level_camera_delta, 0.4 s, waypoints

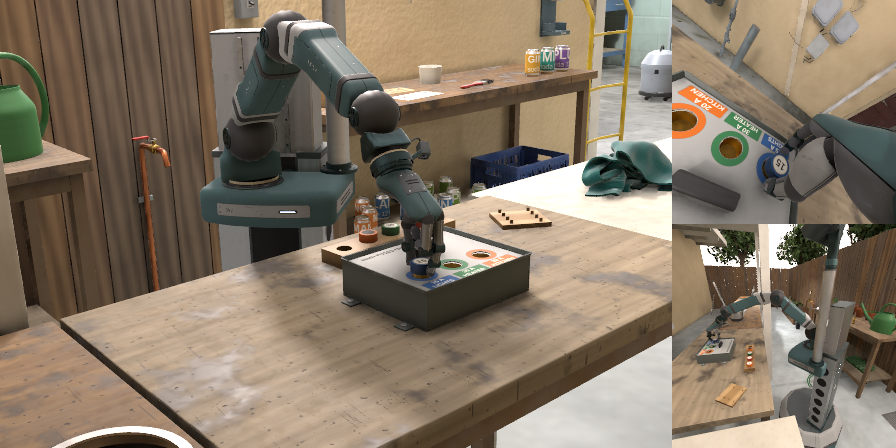R 113 431 1155, -1 100 -1, 44 0 -90, 23, tips 14 20 125, 16 71 125, 6 45 69. Base. Camera 511, -1 30 95, 100 3 0

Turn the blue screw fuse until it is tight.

R500500500500500500486t481511500i518490500m500500499 B500500500
